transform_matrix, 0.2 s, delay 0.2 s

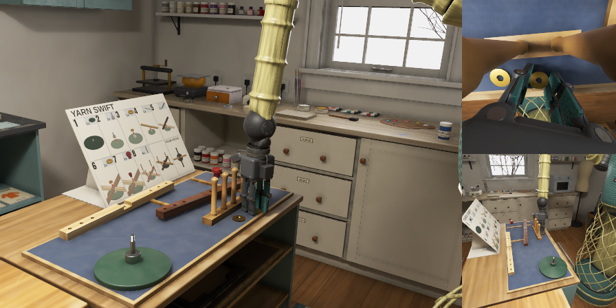R 609 -286 31, 0 0 -100, -61 -80 0, 33. Base. Camera 376 867 525, 25 -93 -28, -96 -27 4
matrix: 0.796 -0.606 0.001 0.609 -0.606 -0.796 -0.001 -0.286 0.001 0.000 -1.000 0.031; gripper: 0.033
base: 0.000 0.000 0.000

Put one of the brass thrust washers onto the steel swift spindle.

matrix: 0.796 -0.605 0.001 0.609 -0.605 -0.796 0.001 -0.286 0.000 -0.002 -1.000 0.072; gripper: 0.025
